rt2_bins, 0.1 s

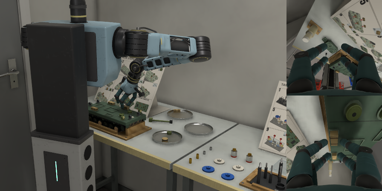R 341 -51 886, 13 42 -90, -94 35 3, 26, tips 18 -22 131, 19 20 131, -19 15 130, -19 -15 130. L 564 220 981, -22 -10 -97, 38 -93 0, 30, tips 19 23 131, 19 -23 131, -19 -23 131, -19 23 131. Base. Camera -1170 -738 1449, 89 34 -30, 36 -93 0

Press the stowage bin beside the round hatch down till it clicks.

0 130 127 131 128 128 128 191 128 128 128 128 128 128 128 129 128 128 127 128 128 128 128 128 128 128 188 128 128 128 128 128 128 128 128 128 128 128 128 128 128 128
